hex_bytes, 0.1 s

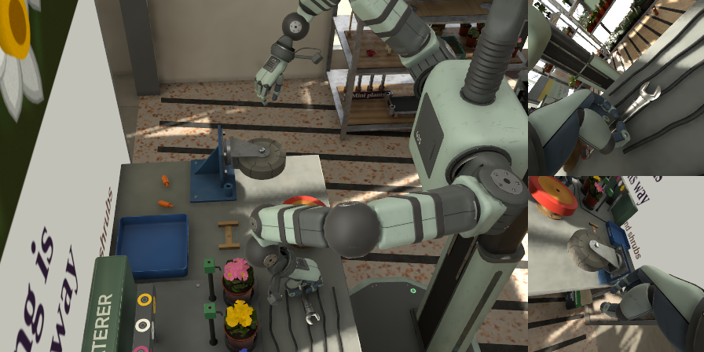R 30 922 1171, -1 100 1, -71 0 -70, 11, tips 13 23 105, 13 56 105, 5 37 62, -8 34 55. L 107 1075 673, 0 100 -1, -96 0 -28, 3, tips 15 -27 91, 15 -47 91, 5 -37 56, -8 -35 50. Base. Camera 1082, 1 72 69, 100 -2 0

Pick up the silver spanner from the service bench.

800800800800800800DD18008008008008008008008008008008008008007FF7E5800800800FFF7FF7E87F88008008008018017F48007F47F4800800800
